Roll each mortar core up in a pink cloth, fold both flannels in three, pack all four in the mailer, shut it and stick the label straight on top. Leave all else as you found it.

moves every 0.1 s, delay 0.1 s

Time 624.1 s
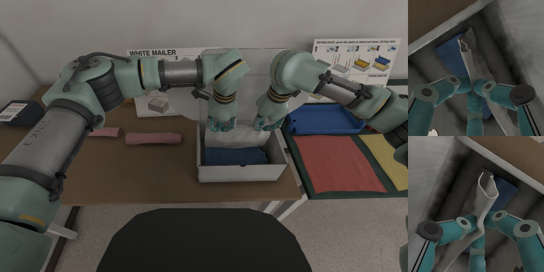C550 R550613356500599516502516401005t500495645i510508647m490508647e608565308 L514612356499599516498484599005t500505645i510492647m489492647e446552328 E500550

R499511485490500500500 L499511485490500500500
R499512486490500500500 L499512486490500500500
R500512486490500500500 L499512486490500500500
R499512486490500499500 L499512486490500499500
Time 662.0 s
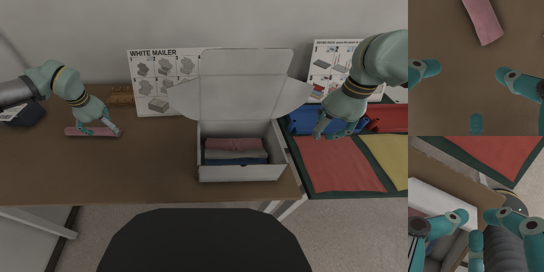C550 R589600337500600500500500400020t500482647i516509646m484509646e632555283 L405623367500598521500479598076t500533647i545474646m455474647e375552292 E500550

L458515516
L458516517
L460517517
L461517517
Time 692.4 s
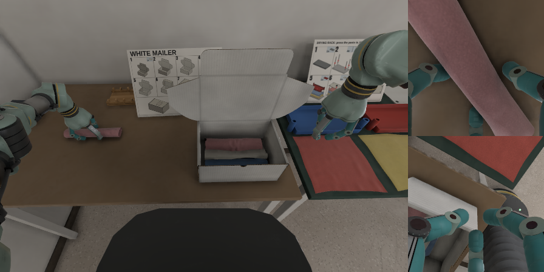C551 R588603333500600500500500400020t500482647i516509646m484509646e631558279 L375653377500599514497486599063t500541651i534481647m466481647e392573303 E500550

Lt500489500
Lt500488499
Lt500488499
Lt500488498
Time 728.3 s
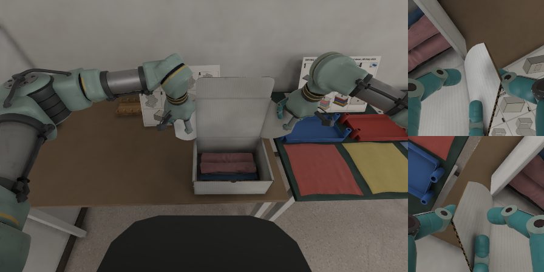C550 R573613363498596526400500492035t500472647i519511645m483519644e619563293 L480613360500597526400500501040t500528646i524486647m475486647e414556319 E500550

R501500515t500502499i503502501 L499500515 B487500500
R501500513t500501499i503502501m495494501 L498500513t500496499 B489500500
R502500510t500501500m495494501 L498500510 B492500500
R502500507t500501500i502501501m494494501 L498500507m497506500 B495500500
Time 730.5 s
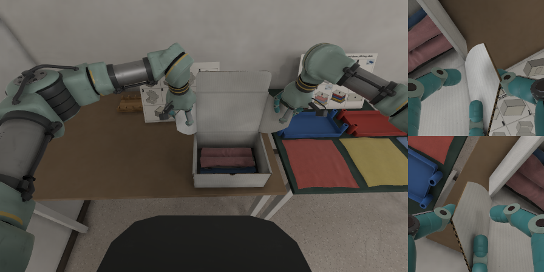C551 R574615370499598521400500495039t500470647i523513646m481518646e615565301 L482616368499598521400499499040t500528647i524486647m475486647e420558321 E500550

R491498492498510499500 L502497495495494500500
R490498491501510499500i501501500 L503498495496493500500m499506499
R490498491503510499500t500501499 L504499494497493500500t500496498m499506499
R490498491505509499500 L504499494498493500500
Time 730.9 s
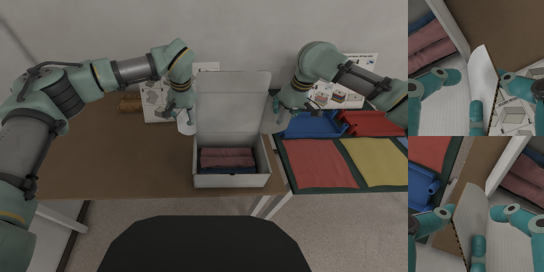C551 R571615368503598518400502506039t500470647i523513646m480516646e614563302 L483615366498599515400499493040t500528647i524486647m475487647e423557322 E500550

R490499491506506499500t500502499m498498500 L505499494498495500500
R490498491507503499500t500505499i497498499m501497499 L505499494498496500500
R491499490508501499500t500507498i494497498m504496498 L505499494497498500500m499504500
R491499490509500499500i494497498m505497498 L505499493497499500500m499503500
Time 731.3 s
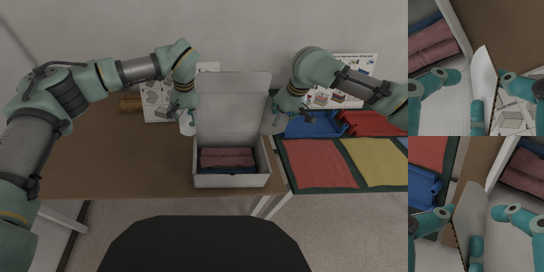C551 R568615365506597525401502514039t500470647i523514646m478513646e615563301 L485615365497599513401499487039t500528646i524486647m475489646e425558322 E500550

R491499490510499499500t500501500i503502501m496502501 L506499493496500499500m500501500
R490499490511498499500t500499501m495503502 L506499493496500499500
R490499490511498499500t500499501 L507499493t500497499m501498500
R490500490511498499500i502501501 L507499493497500499500m501497500
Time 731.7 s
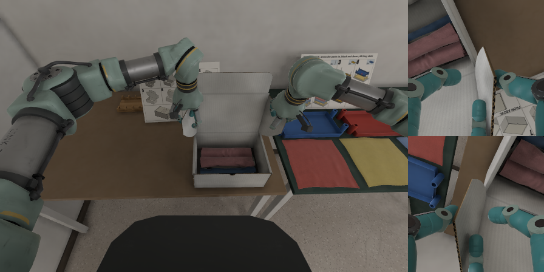C551 R566615363507593536401502514037t500472647i522513646m478513646e617565298 L487615363498600508401499486039t500527646i524486647m474490646e427558323 E500550

R491500491511497499500 L507499493497500499500m501497500
R491500491510496499500 L507499494497501499500t500498500
R490500492510495499500t500502499 L508499494497503500500m500498500
R490500492510495499500t500503499 L508499494497504500500m500499500
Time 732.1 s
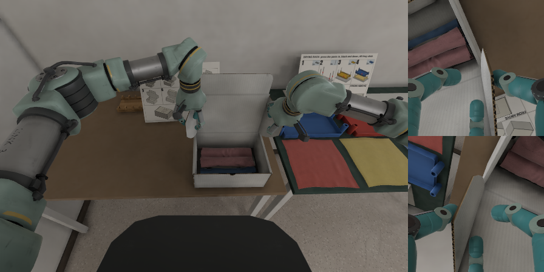C551 R563615360506587548401501511041t500470647i524514647m476514646e619567296 L490616361499600505401499487039t500527646i524486647m476487646e429558323 E500550

R490500492511495499500 L508499494497505499500
R490500493511496500500t500503499 L508499495498505499500t500499499
R489500493511497500500 L508499495498505499500
R488500494511498499500t500503499 L509499495499505499500
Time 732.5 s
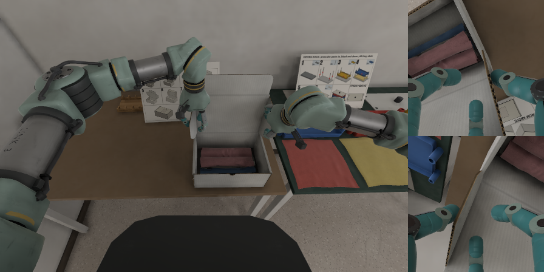C551 R560616359504580559400501505040t500471647i524514647m476514646e621571293 L493616359499600501400499492039t500527646i524486647m476486646e432558324 E500550

R488500495511499499500 L509499495499504499500t500498500
R488500495511499499500t500503499 L510499496499504500500
R488500496511500500500 L509499496499503500500
R489500496510500500500 L509499496499503500500
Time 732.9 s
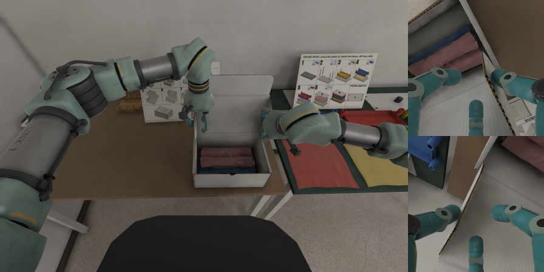C551 R556616357503572569400501503040t500472647i524514647m476514646e620576293 L497616358500600500400500498040t500528647i524486647m476486646e435558324 E500550

R490500497509500500500 L508499497499503500500
R491499497507500500500 L506499497
hold
R497498499502500500500
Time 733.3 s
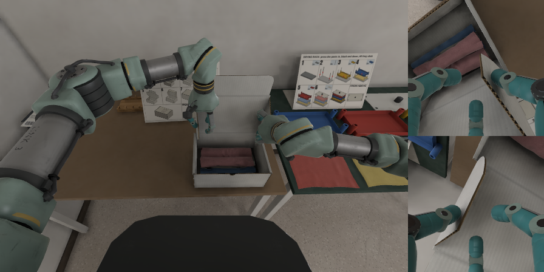C551 R553616357503564577400501503040t500472646i524514647m476514646e618580293 L500616358500600498400500501040t500528647i524486647m476486646e438558324 E500550

R498498499
Lt500498499
hold
Rt500501500i497498500m503498500
R500499499t500499500i496497500m504498500
R501499499i496497500m504498500
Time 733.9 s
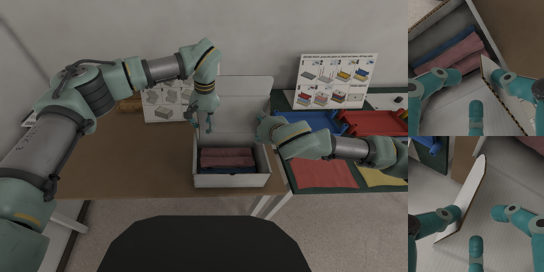C551 R552616357503563578400501503038t500472647i523513647m477513646e618581293 L500616357500600498400500501040t500528647i524486647m476486646e438558324 E500550

R502499499500501500500i496497500m504498500
R503499499i496498500m504498500
R503499499i496498500m504498500 L499499499
R503499499i495498500m504497500
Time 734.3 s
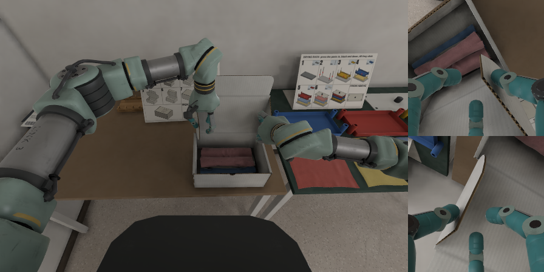C551 R554617357504563578400501504031t500470647i518510647m482511646e619581292 L500616358500600498400500501040t500528646i524486647m476486646e438558324 E500550

R502498499i496498500m504497500
R502498499500501500500i495497500m504497500
R502499499i496497500m504498500
R502499500i495497500m504498500
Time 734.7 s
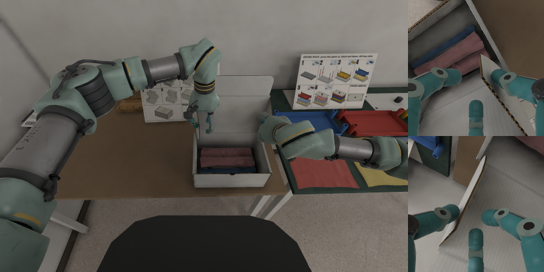C551 R555617357504563578400501505024t500470647i513508647m487508647e619580291 L500616358500600498400500501040t500528646i524486647m476486646e438558324 E500550

R502499500i495497500m504498500 Lt500499500
R502499499500501500500i495497500m504497500
R503499499i495497500m504497500
Ri495497500m505497500
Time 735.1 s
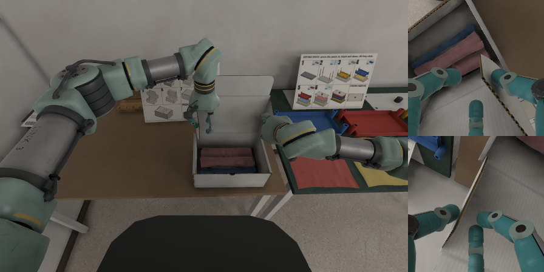C551 R556617357505563578400501506016t500471647i508504647m491505647e620580291 L500616358500600498400500501040t500528647i524486647m476486646e439558324 E500550

R501498499m505498500
Rt500506498i493496495m507497495
Rt500513496i484492488m515492489
Rt500520492i476488480m523488481
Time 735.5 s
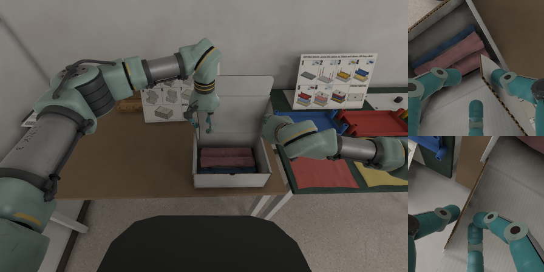C551 R557617357505563578400500506010t500473646i505501647m494502646e621580290 L500616358500600498400500501040t500528647i524486647m476486646e439558325 E500550

Rt500518492i475489480m524489481
Rt500513494i475491481m524491482
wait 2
R498498498t500512494i475491481m525492482
R497498498i474491481
R495498498
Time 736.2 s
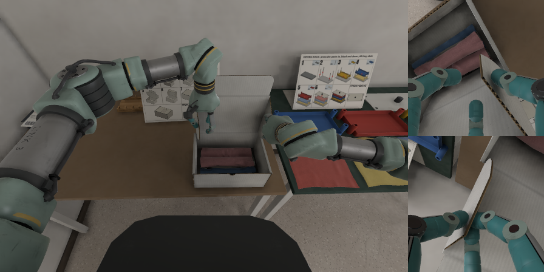C551 R557617357505563578400500506003t500483643i504497644m495497644e621580290 L500616358500600498400500501040t500528647i524486647m476486646e438558324 E500550

R494498498 L499499498501500499500
R494500497501499500500m526491482 L499501497502500499500
R495501494503499500500 L499502494503501499500
R497503492505499500500t500513494 L498504492504502500500
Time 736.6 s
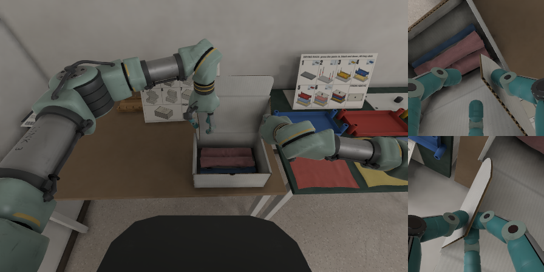C551 R555617357504562578400500505004t500482643i504496645m494497645e620581291 L500617357500600499400500501040t500528647i524486647m476486646e438558324 E500550

R499504491507500500500 L499504490504503500500
R499505490507500500500i473491480m526491481 L499505489504503500500
R499506490507500499500i473490480 L499505489504503500500t500499499
R499506491507500499500 L499505490505504501500
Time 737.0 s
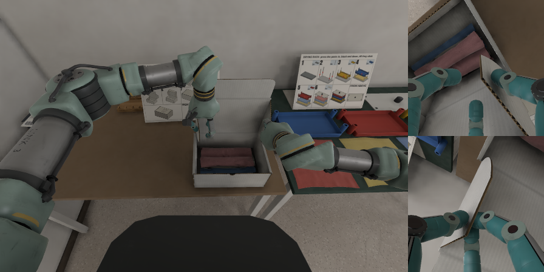C551 R555619355504556583400500505003t500483643i504496645m494497645e620584288 L500618355500600504400500505040t500528647i524486647m476486646e435560324 E500550

R499506491507500500500m527491480 L499505490504504501500
R499507491507500500500t500514493 L499506490504504501500
R499507491507500500500 L499506490504504501500
R499507492507500500500 L499506491504504501500
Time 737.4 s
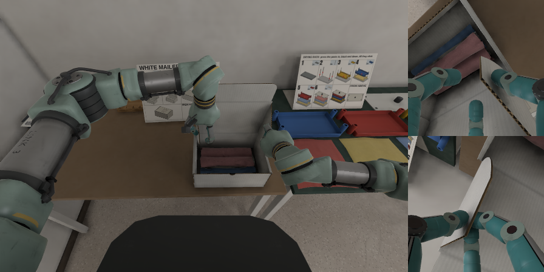C551 R555621352504549587400500505004t500483644i504496645m494497645e621588285 L500621352499600510400498509040t500528646i524486647m476486646e434561324 E500550

R499507492506500500500 L499506491504504501500
R499507492506500500500 L499506491504503501500
R499508492507500500500 L499507491504503501500t500499500
R499509492507500500500 L499507491504504501500
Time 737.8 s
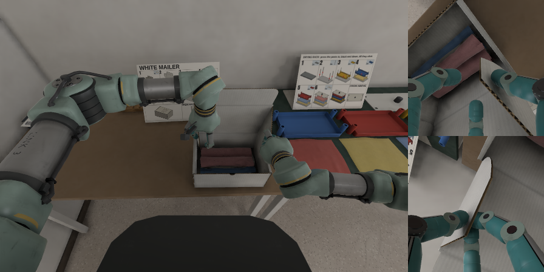C551 R555623350504542591400499505004t500483644i504496645m494497645e621592282 L500623349498599515401496514040t500528646i524486647m476486646e433562324 E500550

R499509493507500500500 L499507491504504501500
R498509493506500500500 L500507492504504501500
R498509493506500500500 L499507492504503501500t500499500
R499509494507500500500e498507497 L499508492504503502500t500498501
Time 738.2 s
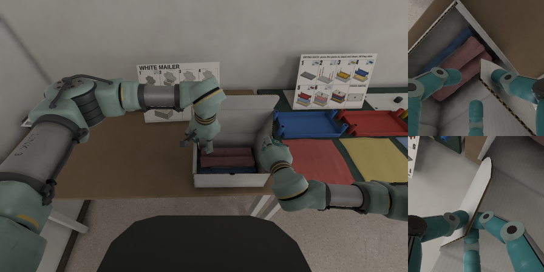C551 R555626347504534594400499505004t500483644i504496645m494497645e621596279 L500626347498598520402494518040t500528646i524486647m476486646e432564324 E500550

R499509494507500500500 L499508492504503502500
R499509494507500500500 L500508493504503502500
R499510494506500500500 L500508493504504502500t500499500
R499510495506500500500 L500508493504504502500t500499499
